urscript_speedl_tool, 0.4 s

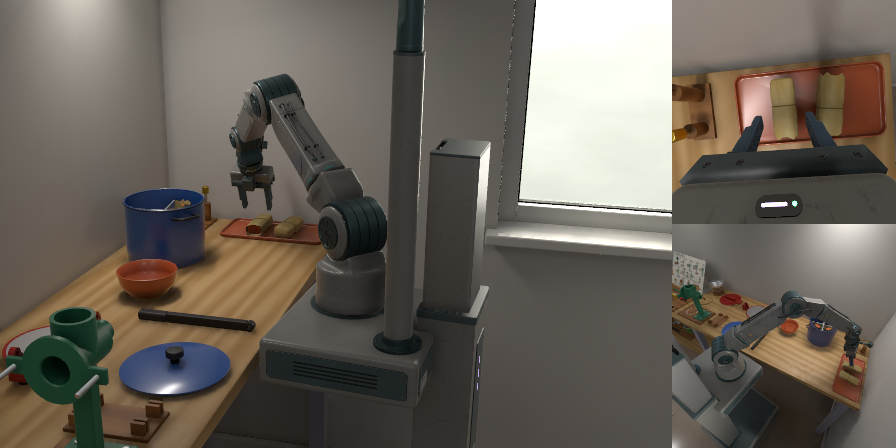R -212 652 2175, 8 93 35, 97 0 -23, 61. Base. Camera 1590, 0 31 95, 100 -1 0

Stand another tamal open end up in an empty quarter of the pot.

speedl(in_tool([-0.051, 0.000, -0.012, -0.01, 0.96, -0.01]), a=5)
rq_move(115)
set_base([0.000, 0.000, 0.000])
